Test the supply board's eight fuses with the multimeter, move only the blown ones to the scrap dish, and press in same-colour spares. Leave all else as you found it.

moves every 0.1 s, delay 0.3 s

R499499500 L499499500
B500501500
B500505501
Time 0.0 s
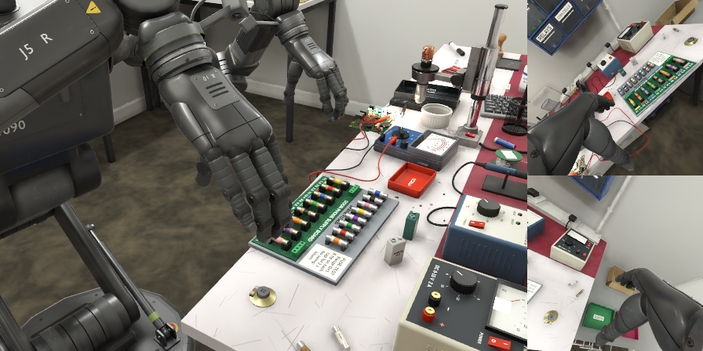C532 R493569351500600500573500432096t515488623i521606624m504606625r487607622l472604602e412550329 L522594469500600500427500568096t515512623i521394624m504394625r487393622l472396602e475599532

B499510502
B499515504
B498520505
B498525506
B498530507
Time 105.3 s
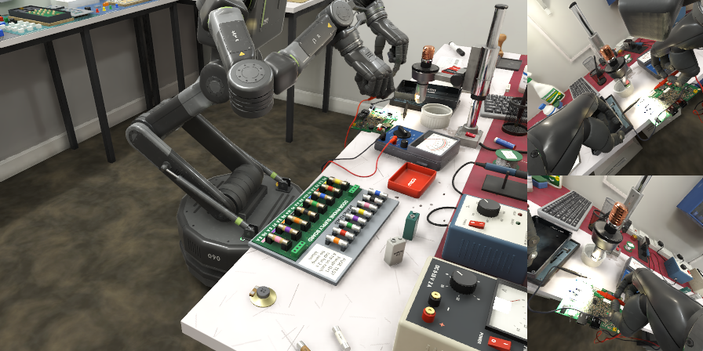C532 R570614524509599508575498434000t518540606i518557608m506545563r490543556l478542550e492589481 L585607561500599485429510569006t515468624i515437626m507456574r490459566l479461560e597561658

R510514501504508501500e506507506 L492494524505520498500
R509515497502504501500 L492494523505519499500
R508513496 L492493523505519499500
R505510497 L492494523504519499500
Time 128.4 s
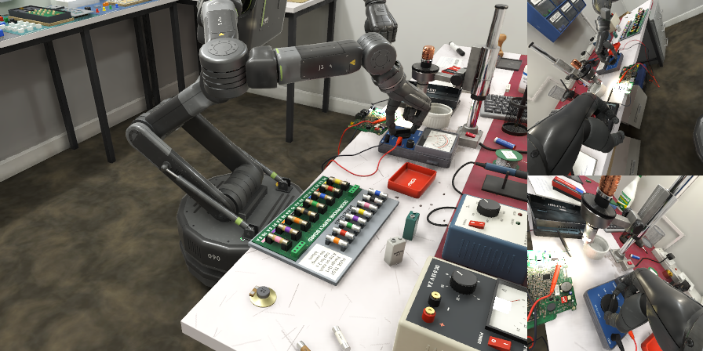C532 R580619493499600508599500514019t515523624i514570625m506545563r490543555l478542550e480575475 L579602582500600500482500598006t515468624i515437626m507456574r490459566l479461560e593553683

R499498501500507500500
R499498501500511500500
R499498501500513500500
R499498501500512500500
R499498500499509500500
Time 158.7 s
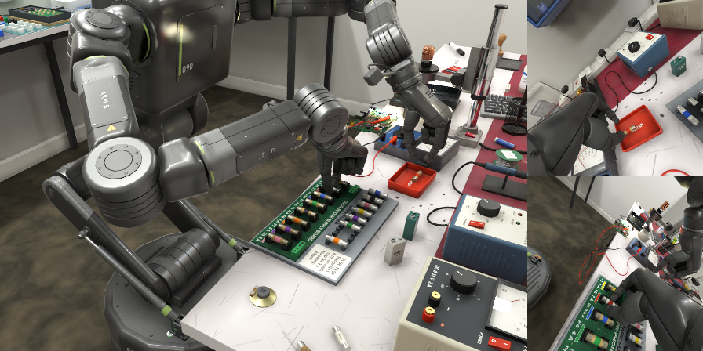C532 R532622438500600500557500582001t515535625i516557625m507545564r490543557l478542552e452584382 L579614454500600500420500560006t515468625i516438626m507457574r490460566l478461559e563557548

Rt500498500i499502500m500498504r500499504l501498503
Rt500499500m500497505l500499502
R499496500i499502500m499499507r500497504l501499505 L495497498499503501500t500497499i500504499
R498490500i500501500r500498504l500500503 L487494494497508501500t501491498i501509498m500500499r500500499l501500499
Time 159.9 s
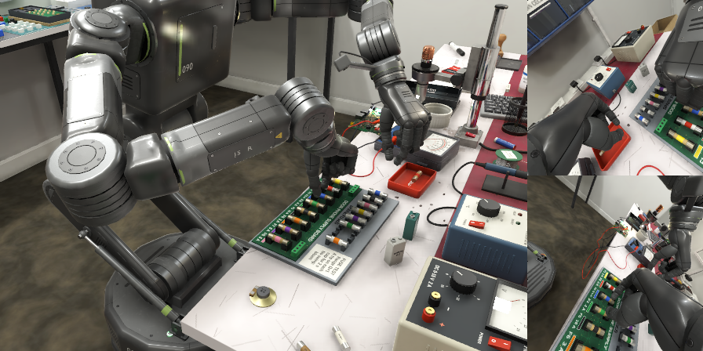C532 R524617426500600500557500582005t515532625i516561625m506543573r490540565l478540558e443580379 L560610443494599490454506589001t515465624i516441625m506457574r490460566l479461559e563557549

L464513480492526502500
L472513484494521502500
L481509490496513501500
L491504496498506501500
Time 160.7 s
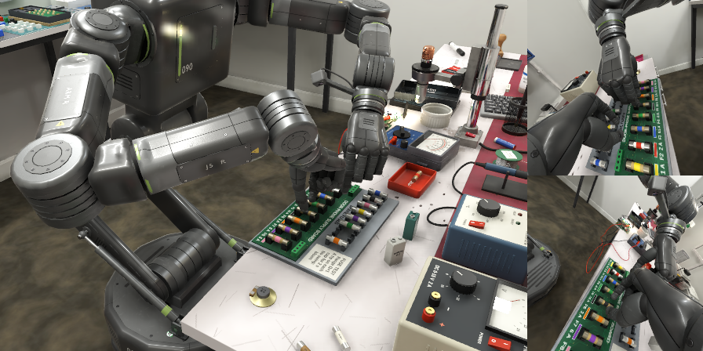C532 R519617419500600500557500582005t515532625i516561625m506544574r490540566l479539560e434579377 L537616429481596481508520598003t515466624i516441625m506456574r490460566l479461560e562569539

hold
L501499502
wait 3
R500502501 L500505502e500500499
R500505502 L500512502
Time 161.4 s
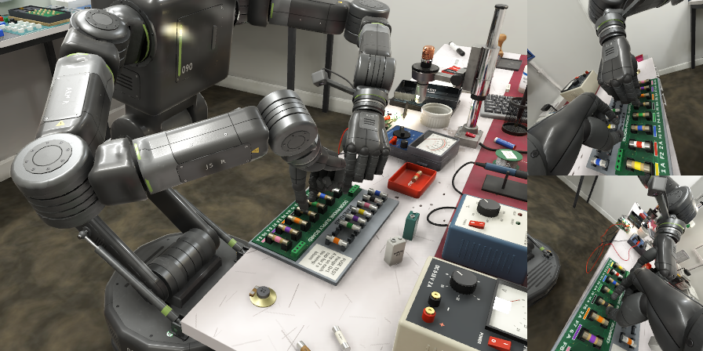C532 R519617419500600500557500582005t515532625i516561625m506544574r490540566l479539560e434579377 L537616430481596481508521598003t515466624i516441625m506456574r490460566l479461560e562569539

R500509502 L500517502
R500511502 L499518502
R499511502500501500500 L499514502
R499508502 L499509502
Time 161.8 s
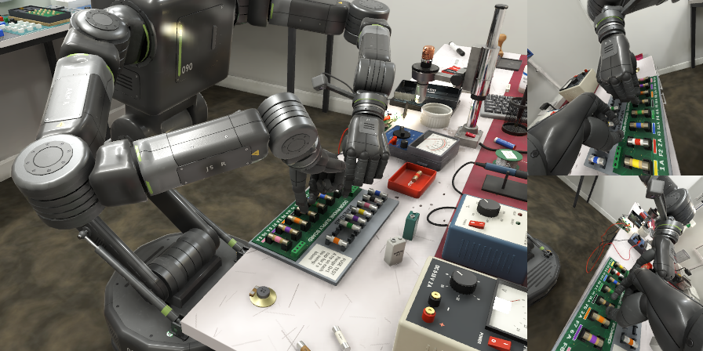C532 R519619419500600500557500582005t515532625i516561625m506544574r490540566l479539560e434580377 L537620430481596481508520598003t515466624i516441625m506456574r490460566l479461560e562570539

hold
hold
hold
Rt500506500i500496501 Lt500504502
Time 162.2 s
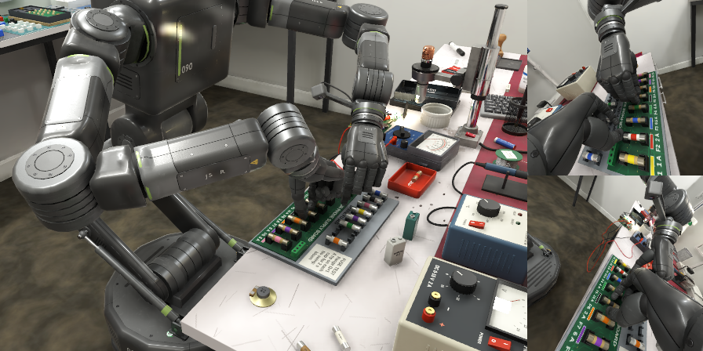C532 R519623419500600500557500582005t515532625i516561625m506544574r490540566l479539560e434581377 L537623430481596481508521597000t515463623i516441625m506456574r490460566l479461560e561572539

R500499501 Lt500505502
Rt500506500i500495500
Rt500501499i501492499 L499506501500500500500t499506502
Rt500507498i501493498 Lt499507502
Rt502517494i503485494m500500498r500500498l500500498
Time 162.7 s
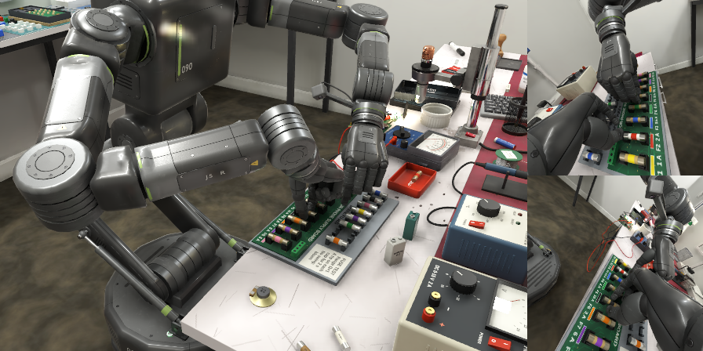C532 R519623419500600500557500582001t515534625i516558626m506544574r490540566l479539560e434582377 L538623430481596481508521597000t516463624i516441625m506456574r490460566l479461560e561572539

Rt503527489i504477489m500500497r500500497l501500497
Rt504530487i505474487m500500497 Lt498508501
Rm500500497r500500497l501501497
Rm500500497r500500497
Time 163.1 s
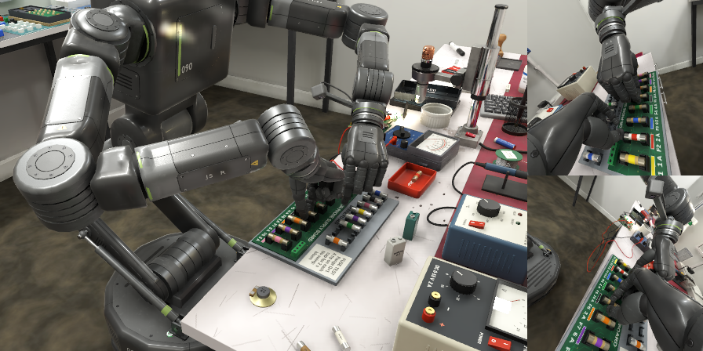C532 R519623419500600500557500582000t515535625i516555626m506544574r490540566l478539559e434582377 L538623430481596480508521597000t516464624i516441625m506456574r490460566l479461560e561572539

Rm500500497l501500498 Lt498508502
Rm500500497r500500497l500500498
Lt498509502
Rm500500497r500501497l500500498
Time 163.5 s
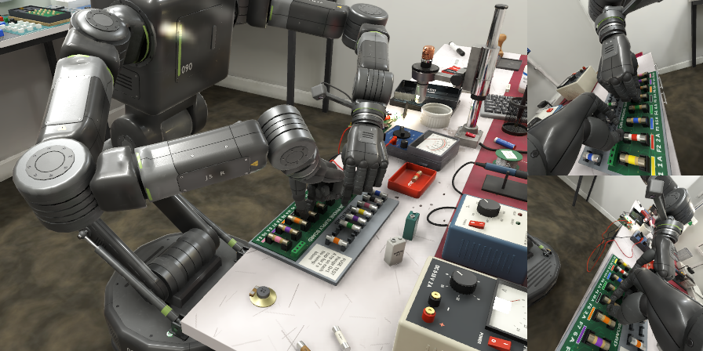C532 R519623419500600500558500582000t515536624i516555626m506544569r490540562l479540555e434582377 L538623430481596480508521597001t516465624i516441625m506456574r490460566l479461560e561572539

Lt497509502
Rm500500497r500501498l500501498
R500496501
R500493501 Lt497510502
R500488501t504528488m500501499r500501499l500501499
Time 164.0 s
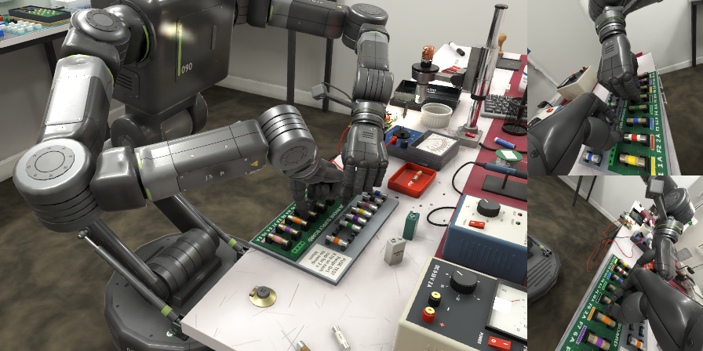C532 R519623419500600500557500582000t515536624i516555626m506544565r490541558l479540553e434582377 L538623430481596480508521597001t516465624i516441625m506456574r490460566l479461560e561572539

R500483501e502491498
R499486500 Lt497510503
R500491500r499501499
R500496501
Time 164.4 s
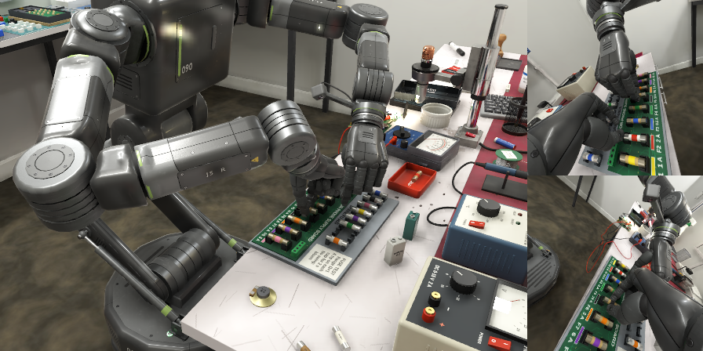C532 R519620420500600500557499582000t515536624i516555626m507545563r490542557l478541551e434581377 L537623430481596480508521597001t515465624i516441625m506456574r490460566l479461560e561572539

Lt497511502
hold
Lt497512501
hold
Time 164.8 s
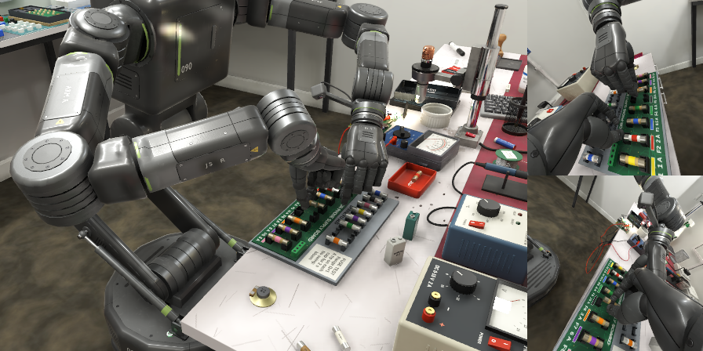C532 R519617419500600500557500582000t515536624i516555626m507545563r490543556l478542551e434579377 L537623430481596480508521597001t515465625i516441625m506456574r490460566l479461560e561572539

hold
hold
R501499501
Lt497512502
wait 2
R503491503t504522491i504480491 L500498505
R509483505t503518493i503484493 L500489508501500499500
R520477511t503515495i502487495 L502478517501499499500t498511502
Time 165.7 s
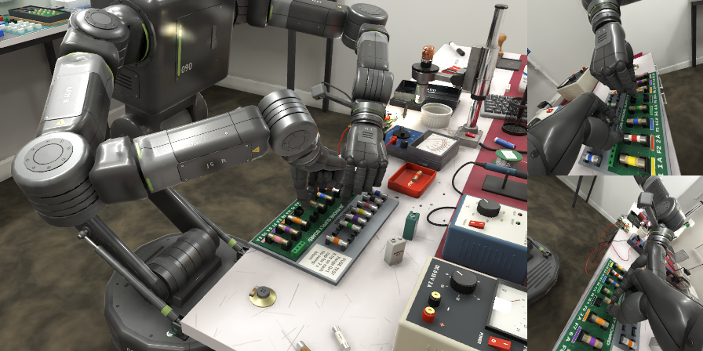C532 R519617419500600500557500582000t515536624i516555626m507545563r490543556l478542551e435579377 L537623430481596480508522597002t515465624i516441625m506456574r490460566l479461560e561572539

R529477516499501500500t502513496i502488496 L503472528502499498500t501506501e505479524
R539482522t502511497i501489496 L506476541503499498500t502498500e504480534
R546490525500501500500t502510497i502490496 L507484549504498497500t503491498e502483542
R550497526500501500500t502509497i502491497 L508489552504498497500t502490498e499487546
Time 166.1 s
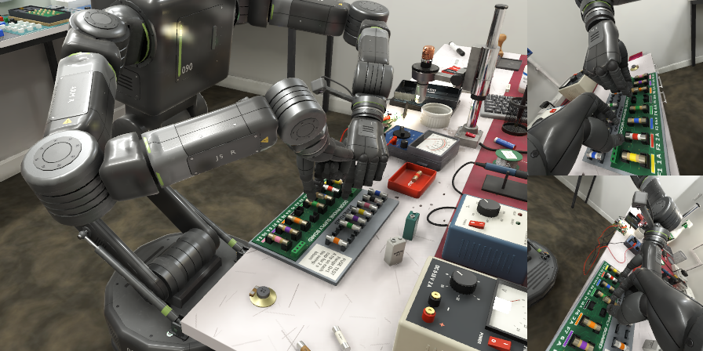C532 R525611422500600500558500582000t515536624i516556626m507545563r490543556l478542551e444577378 L538618434482597482507520598012t512476626i516441625m506456574r490460566l479461560e563567545

R552499526500502500500i501492497 L508489553504498497500e496488548
R551500526t502508498m500500501r500500501l501500501 L509489553504499497500e493489548
R550503526500502499500t501508498 L508490553505498496500e490490547
R549508525i501492498 L508490553505498496500e487491547
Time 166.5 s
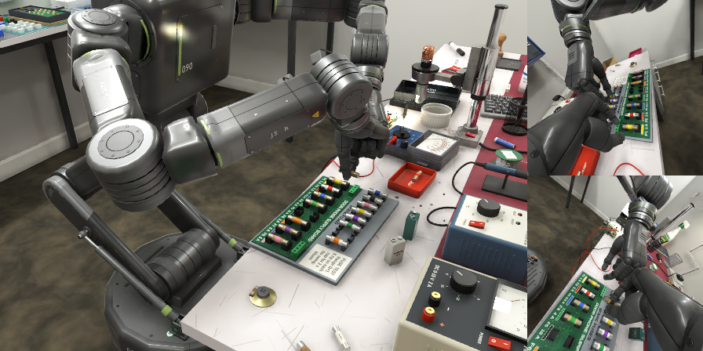C532 R544608431500600500559500581000t515536625i516556626m507545563r490543556l478542551e464576386 L542611453487598486505515599004t515468625i516441625m506456574r490460566l479461560e563561563

R546512523t501508498i501493498m500499501r500500501l500499501 L508489553505498496500e483492547
R538514518499501499500 L508490553505498497500e480493547
R528510513t501507498m500500501 L508488552504498497500
R513507506m500500501l501500501 L507490551504499497500
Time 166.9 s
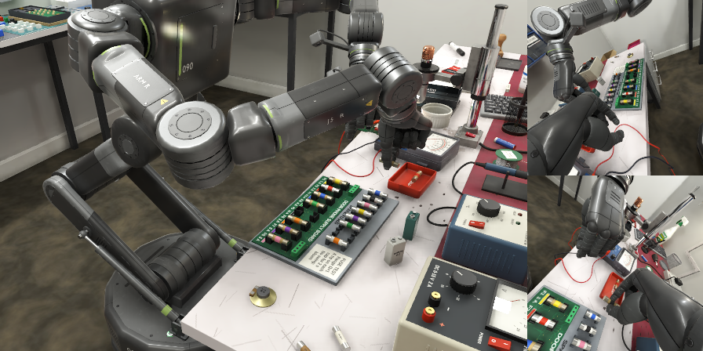C532 R561609440499600500560500580000t515536625i516557626m507545564r490543557l479542552e478575395 L545608472492599490503510599003t515467624i516441625m506456574r490460566l479461560e559558578

R504502501r500499501 L507489549504499496500
R499500499 L506491541504499497500
L504493530504499498500
L502496516
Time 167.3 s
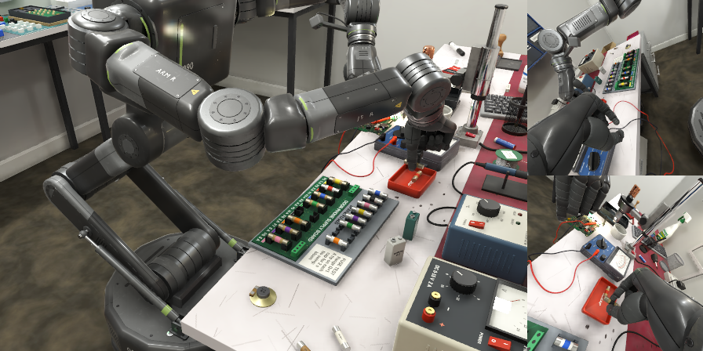C532 R574614446500600499561501579000t515536625i516557626m507544565r490542558l478541553e488576405 L550604496497600496501504600003t515466624i516441625m506456574r490460566l479461560e547556601

hold
L499499500
hold
hold
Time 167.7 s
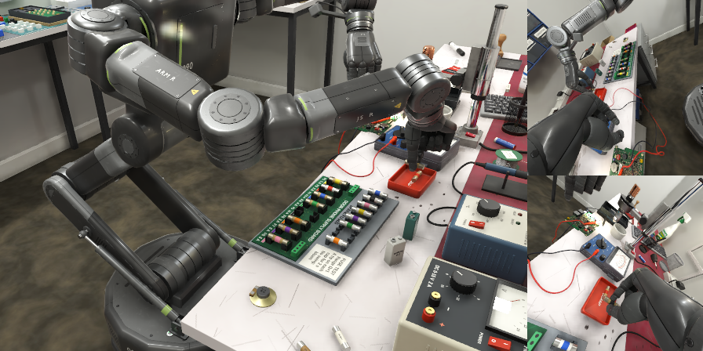C532 R574614446500600499561500579000t515536625i516557626m507544565r490542559l479541553e487576405 L551602507500600500500500600003t515466624i516441625m506456574r490460566l479461560e542556607

hold
hold
R498498499 L498499498
hold
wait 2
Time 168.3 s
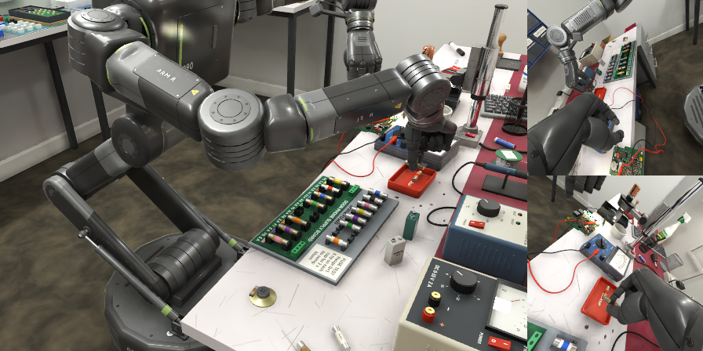C532 R574614446500600499561500579000t515536625i516557626m507544565r490542559l479541553e487576405 L551602507500600500500500600003t515466624i516441625m506456574r490460566l479461560e542556608

R499504500t501509497i502491497m500500501
R499511499t501512496i502488495m500500499r500501499l500500499
R498520499501500500500t501513496i502487495r500501498
R498523499m500501498l500501498
R499521499m500501498r500501498
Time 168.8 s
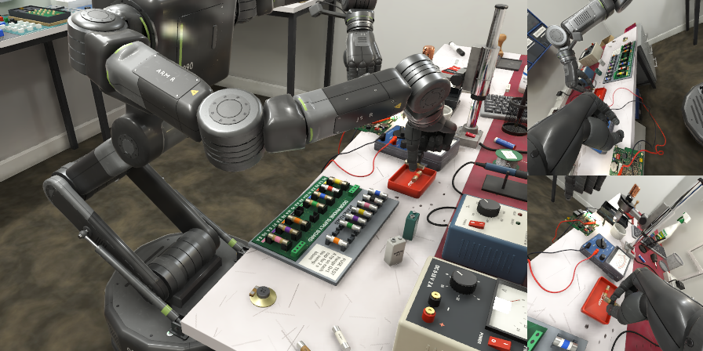C532 R574614446500600499561500579000t515536625i516557626m507544566r490542559l479541553e487576405 L551602507500600500500500600003t515466624i516441625m506456574r490460566l479461560e542556607

R499515499t501510497i501491497
R499508500t500503499i500497499m500499500r500500501l500500501
Rt500499500i500501500m500499501l500499501
Rt500499500i500501500
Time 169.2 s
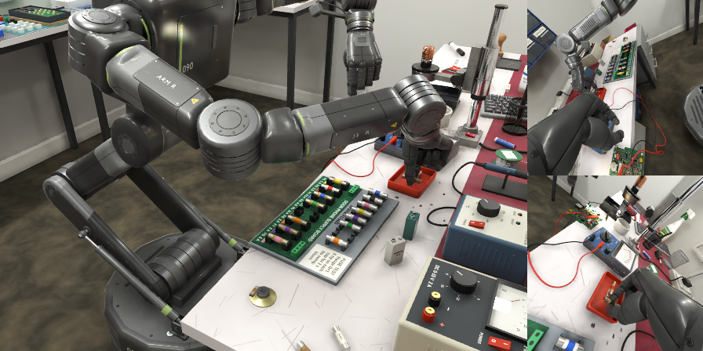C532 R574623445500600500561500579000t515536625i516556625m507545564r490543557l478542551e486581405 L551602506500600500500500600003t515466624i516441625m506456574r490460566l479461560e542556607

Rt500498500i500502500m500500501
Rt501498500i500502500
Rt500496500i499504500
Rt500496500i499505500
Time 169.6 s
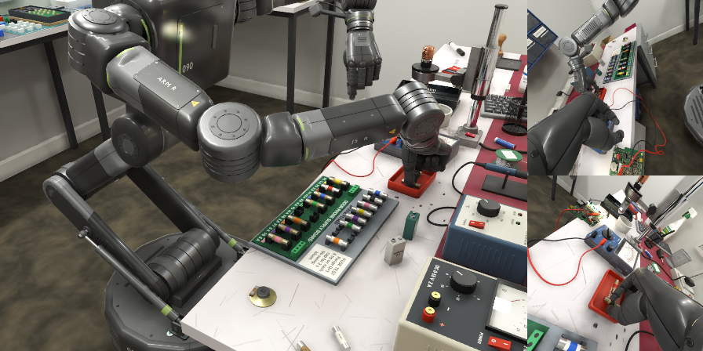C532 R574625445500600500561500579001t515534625i516557626m507544564r490543558l478541552e486582406 L551602507500600500500500600003t515466624i516441625m506456574r490460566l479461560e542556607

Rt500495500
Ri499504500
R498498499
R499491499t501496500
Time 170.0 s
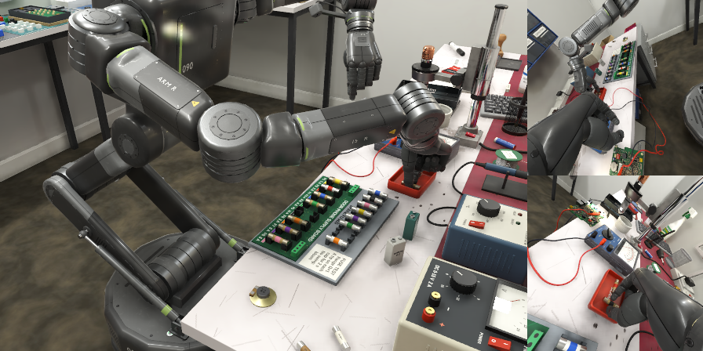C532 R574625445500600500561500579004t515533624i516560625m507544565r490543558l478541552e486582406 L551602507500600500500500600003t515466624i516441625m506456574r490460566l479461560e542556607

R498483499t501501500i500500501m499499509r500498508l501498508
R494475496t500503500i500498500l501498507e498487492
R487474492500499500500t500509498i501493498m500500506r500499505l501499504
R477481485t499503500i500497499m500501503r500499502l500500502
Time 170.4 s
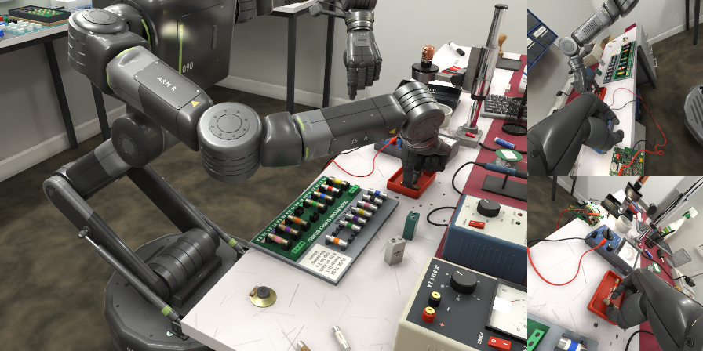C532 R573624445500600500561500579009t515529624i515563625m507544565r490543558l478541552e486581406 L551602507500600500500500600003t515466624i516441625m506456574r490460566l479461560e542556607

R469490479500498500500t500501500i500497500m500500501l500500501
R463498473500498500500t501503499i501495499m500500499r500500499l500501499
R461501473501497500500t500498501i500502501m500500501r500500501l501500500
R465503477t500502500i500499500m500500499r500501500
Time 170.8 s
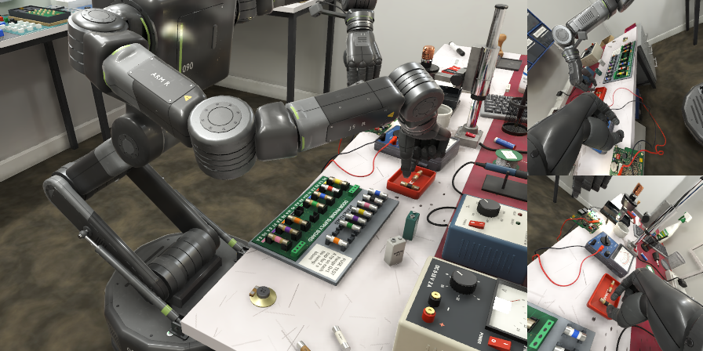C532 R567615441500600500560500580001t515535624i516559625m506544574r490540565l478539559e480578398 L551602507500600500500500600003t515466624i516441625m506456574r490460566l479461560e542556607

R474502483500498500500t499498501i499503501m500500501r500500501e477501484
R486500491t500502499i500498499
R495499497t500499500i500501500
R499499500
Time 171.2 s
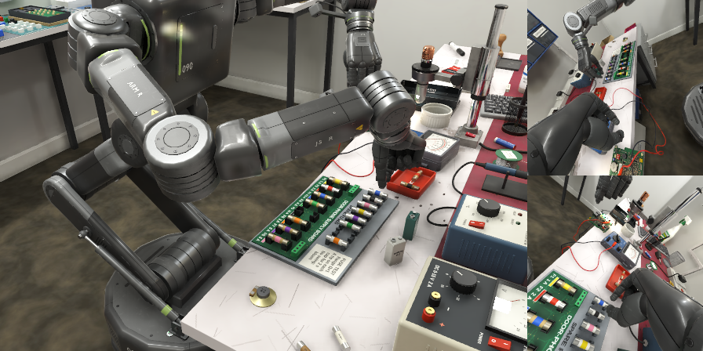C532 R555616432501600501558499581001t515534624i516558625m506544574r490540566l479539559e470580390 L551602506500600500500500600003t515466624i516441625m506456574r490460566l479461560e542556607

Rt500499501
hold
hold
hold
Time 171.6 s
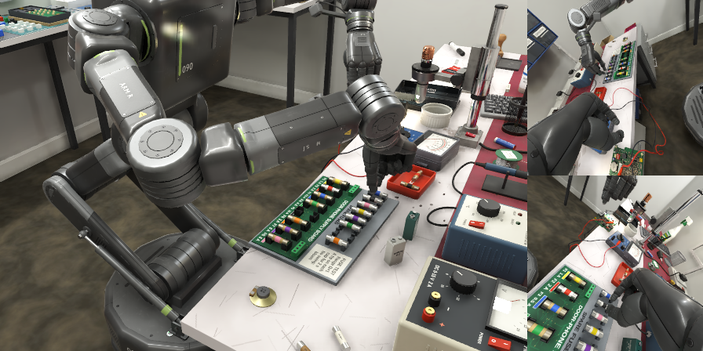C532 R551616430500600500557500582001t515534624i516558625m506544574r490540566l479539559e466580388 L551602507500600500500500600003t515466624i516441625m506456574r490460566l479461560e542556607

R499501500
R499504500
R499508499
R499510499
R499511500
R499510500
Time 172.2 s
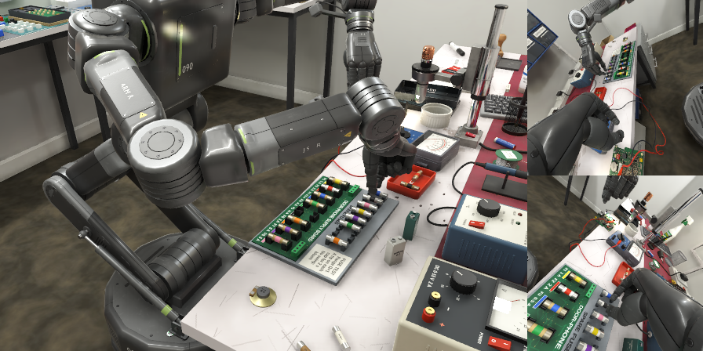C532 R551617430500600500557500582001t515534624i516558625m506544574r490540566l479539559e466580388 L551602507500600500500500600003t515466624i516441625m506456574r490460566l479461560e542556607

R499508500500500501500
R499506500
hold
hold
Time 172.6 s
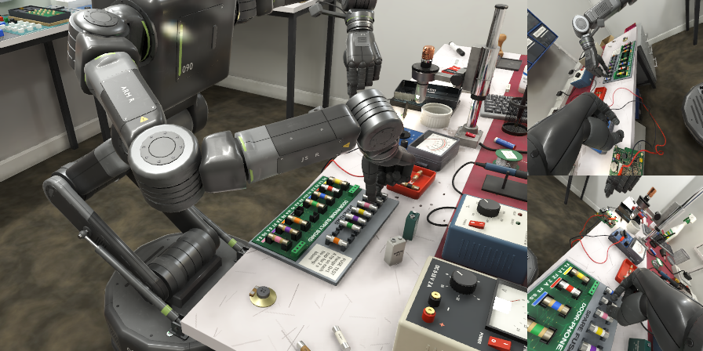C532 R551622430500600500557500582001t515534624i516558625m506544574r490540566l479539559e466582388 L551602507500600500500500600003t515466624i516441625m506456574r490460566l479461560e542556607

Ri500500501
Ri500497501
hold
Rt500505499i500497499m500500499
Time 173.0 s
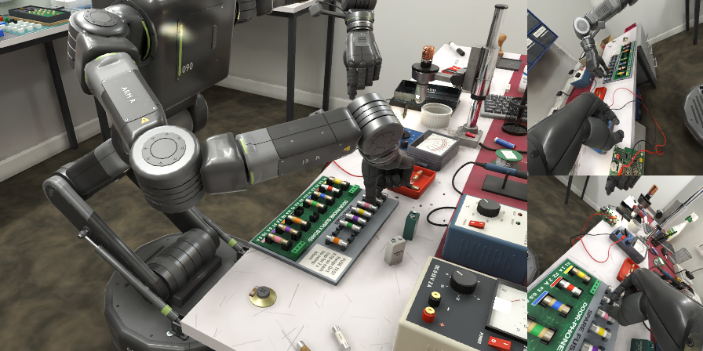C532 R551623430499600500557500582001t515534624i516558625m506544574r490540566l479539559e466583389 L551602507500600500500500600003t515466624i516441625m506456574r490460566l479461560e542556607

Rt501507498i501496497m500500497r500500497l500500498
R498497499l500500497
R498494499t501508498i501494498m500500497r500500497
R494487498t500507499m500500497r500500497l501500497
